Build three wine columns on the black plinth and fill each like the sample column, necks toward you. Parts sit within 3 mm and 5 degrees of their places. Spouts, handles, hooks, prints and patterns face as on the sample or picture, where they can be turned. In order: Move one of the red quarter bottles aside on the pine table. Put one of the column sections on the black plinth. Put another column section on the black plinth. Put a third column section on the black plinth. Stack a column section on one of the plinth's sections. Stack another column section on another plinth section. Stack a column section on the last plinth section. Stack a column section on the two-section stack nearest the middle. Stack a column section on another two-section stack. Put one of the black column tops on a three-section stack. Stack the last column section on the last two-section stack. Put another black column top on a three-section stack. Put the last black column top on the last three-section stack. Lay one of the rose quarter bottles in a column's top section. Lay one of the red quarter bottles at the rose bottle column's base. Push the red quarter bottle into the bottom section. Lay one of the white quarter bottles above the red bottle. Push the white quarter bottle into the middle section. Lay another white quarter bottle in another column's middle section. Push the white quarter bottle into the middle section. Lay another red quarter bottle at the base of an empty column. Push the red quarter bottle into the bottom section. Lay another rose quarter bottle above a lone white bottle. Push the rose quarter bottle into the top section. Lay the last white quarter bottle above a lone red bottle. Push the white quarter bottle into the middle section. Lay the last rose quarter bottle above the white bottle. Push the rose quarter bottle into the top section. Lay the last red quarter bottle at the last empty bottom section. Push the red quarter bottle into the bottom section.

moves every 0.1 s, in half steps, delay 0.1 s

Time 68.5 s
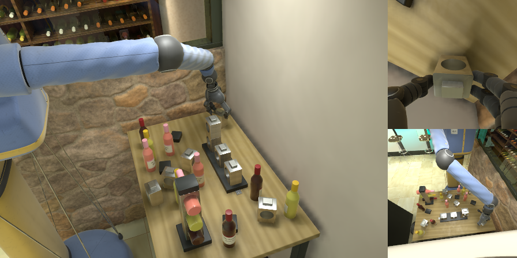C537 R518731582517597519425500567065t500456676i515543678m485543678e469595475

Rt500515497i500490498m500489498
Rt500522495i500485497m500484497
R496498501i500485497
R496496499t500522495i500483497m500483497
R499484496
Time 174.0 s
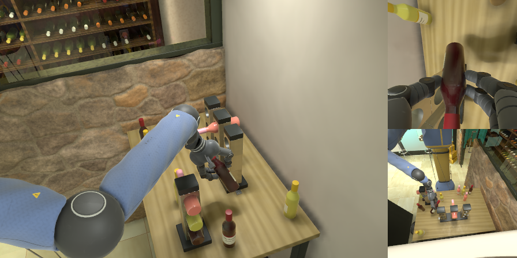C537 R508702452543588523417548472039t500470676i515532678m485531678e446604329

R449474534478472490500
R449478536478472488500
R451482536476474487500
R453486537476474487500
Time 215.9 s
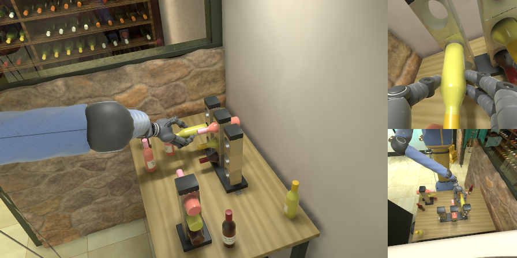C537 R476710519565554553527550417039t500470676i515531678m485532677e443594381

R507496504
R503496503
R501494502
hold
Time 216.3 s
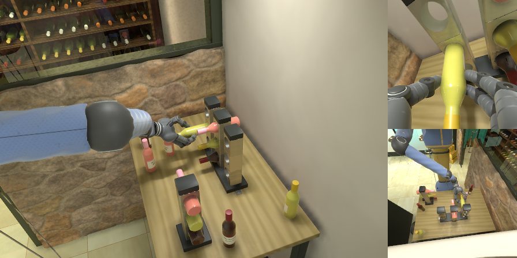C537 R478710519565554554527550417039t500470676i515531678m485532677e443594381

hold
hold
R505496503
R517496507
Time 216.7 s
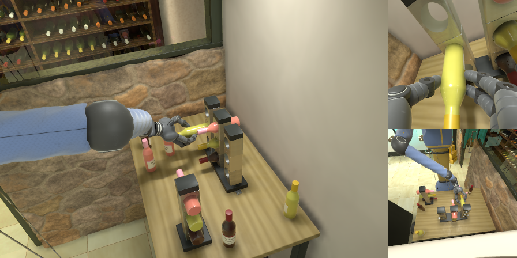C537 R479710520565554554527550417039t500470676i515531678m485532677e443594381

R530494510
R538494512
R540494515
R538496514
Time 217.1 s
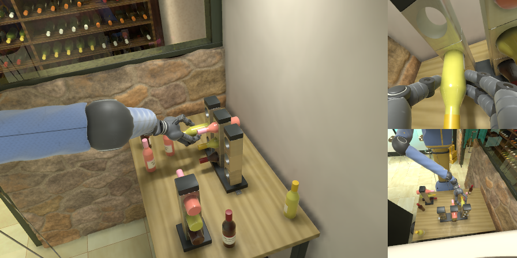C537 R486710522565554554527550417039t500470676i515531678m485532677e443595383

R528494510
R519494505
hold
hold
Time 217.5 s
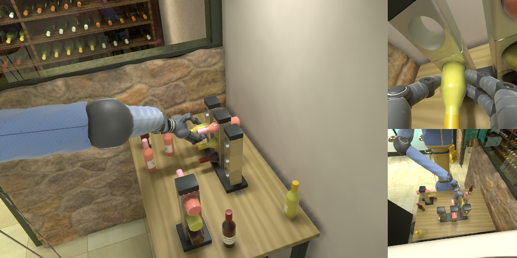C537 R493710524565554554527550417039t500470676i515531678m485532677e442595385

hold
hold
R498498501500500500500t500510498i500491498m500492499
R499500502t500501500i500499500m500499500
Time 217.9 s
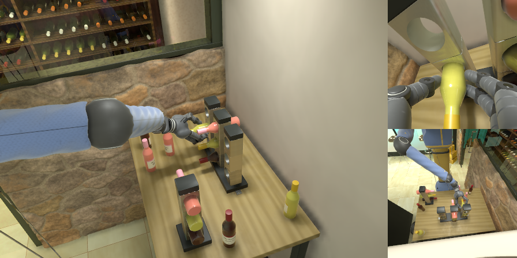C537 R492710524565555554527550417040t500469676i515531678m485532678e442595385

R498498501t500499500i500501500m500501500
Rt500498500i500503500m500503500
Rt500497500i500504500m500503500
Rt500491500i500508500m500508500
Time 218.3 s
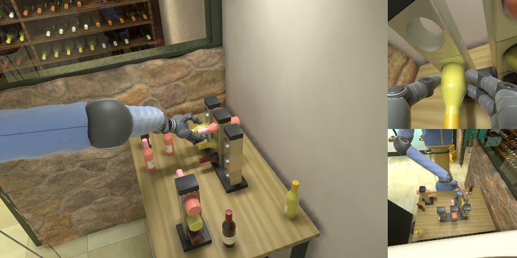C537 R493710524565554554527550417046t500466677i515534678m485535678e442595385

hold
R485498496
R463498490m500501500
R441498482t500499500
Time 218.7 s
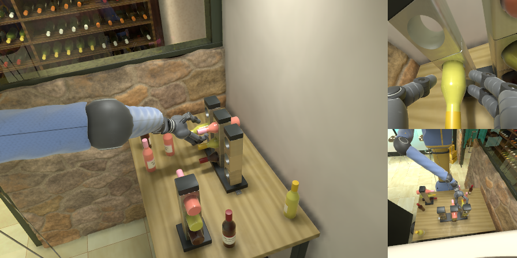C537 R489710523565554554527550417060t500459677i515541678m485541678e443595384

R424500475
R424500475
R433500480
R445502481
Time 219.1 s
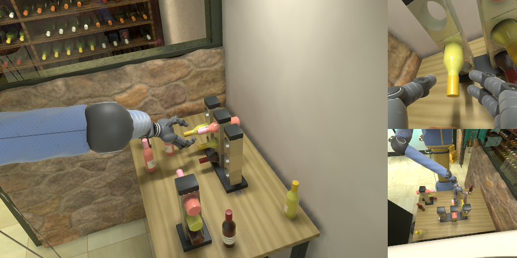C537 R474710517565554554527550417060t500458677i515541678m485541678e444595380

R452508479
R466512472
R480518468
R494522467
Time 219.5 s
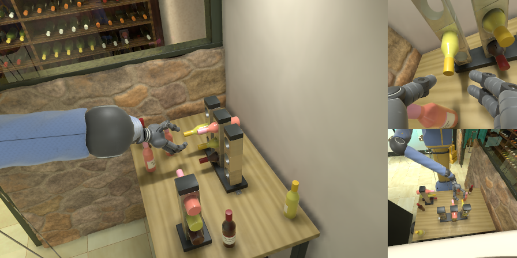C537 R467713511565554554527550417060t500458677i515541678m485541678e444596377

R504524470
R506516479
hold
R498498499
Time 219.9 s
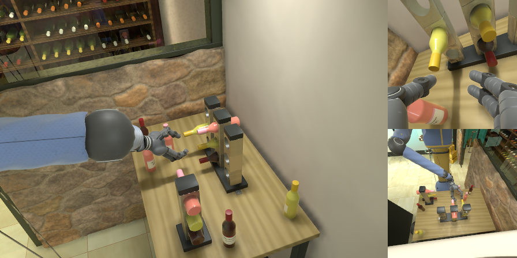C537 R468717506565554554527550417060t500458677i515541678m485541678e445596375

hold
hold
R503498503
R515498506
R521496508
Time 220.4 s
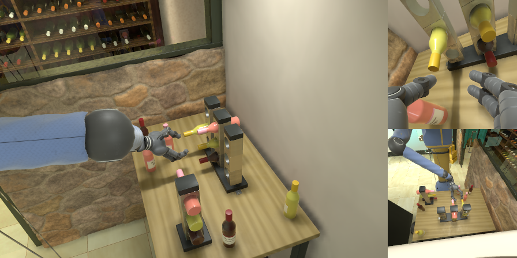C537 R469717507565554554527550417060t500458677i515541678m485541678e445596375

R523492508
R523492508
R523492508
R519494507
